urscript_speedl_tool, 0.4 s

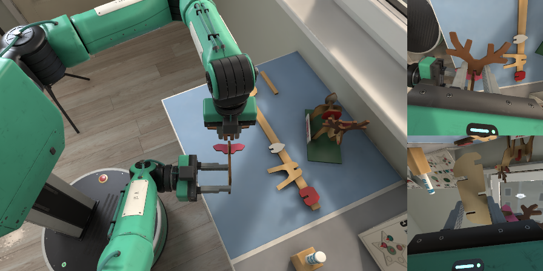R 19 666 237, 100 -1 -2, 2 0 100, 45. L 29 597 327, 1 100 -1, 100 -1 0, 29. Base. Camera 798, -5 88 48, 100 6 0

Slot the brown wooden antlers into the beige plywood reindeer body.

speedl(in_tool([0.000, 0.000, 0.000, 0.00, 0.00, 0.00]), a=5) # right
rq_move(173) # right
speedl(in_tool([-0.010, 0.000, -0.002, 0.00, 0.00, 0.00]), a=5) # left
rq_move(211) # left
set_base([0.000, 0.000, 0.000])
